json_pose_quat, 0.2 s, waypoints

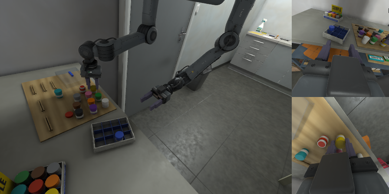R 238 -518 53, 0 0 -100, -7 100 0, 33. L 387 -230 78, 57 -80 -21, -81 -58 0, 60. Base. Camera 876 -345 527, -76 16 -63, 9 99 14
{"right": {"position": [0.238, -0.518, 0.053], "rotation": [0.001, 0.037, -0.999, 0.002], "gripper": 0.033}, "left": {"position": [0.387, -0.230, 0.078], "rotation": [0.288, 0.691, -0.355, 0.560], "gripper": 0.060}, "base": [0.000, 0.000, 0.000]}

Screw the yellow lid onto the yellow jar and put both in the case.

{"right": {"position": [0.240, -0.516, 0.074], "rotation": [0.001, 0.050, -0.999, 0.002], "gripper": 0.000}, "left": {"position": [0.388, -0.229, 0.078]}}
